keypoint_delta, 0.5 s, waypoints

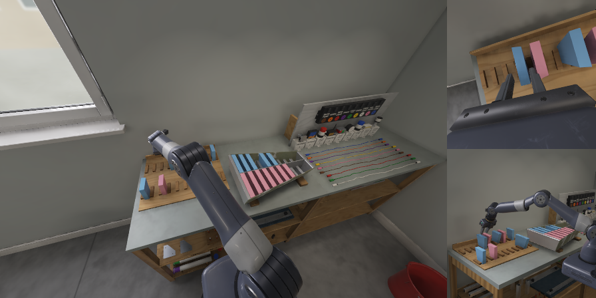R -339 621 673, -13 86 49, 96 -1 27, 35. Base. Camera 760, 0 65 76, 100 0 0

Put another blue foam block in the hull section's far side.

R499506501499498500499499500 B500500500
